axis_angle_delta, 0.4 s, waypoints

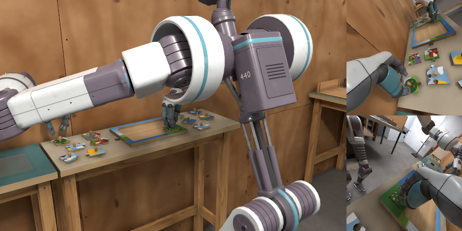R 549 -93 44, -5 6 -100, -33 94 7, 1, tips 22 46 153, 34 68 154, 9 67 154. L 720 392 69, 1 -3 -100, -43 90 -3, 34, tips 22 -30 153, 33 -85 154, 9 -85 154. Base. Camera -664 705 552, 79 -53 -31, -56 -83 -1

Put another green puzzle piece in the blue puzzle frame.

right position: -0.1 -0.1 -0.4; gripper: 0.0; thumb: 0.0 0.5 -0.2; index: -0.1 -0.2 -0.1; middle: 0.0 -0.2 -0.1
left position: 0.0 0.0 0.0; gripper: 3.4; thumb: 0.0 0.0 0.0; index: 0.0 0.1 0.0; middle: 0.0 0.0 0.0
base: 0.0 0.0 0.0
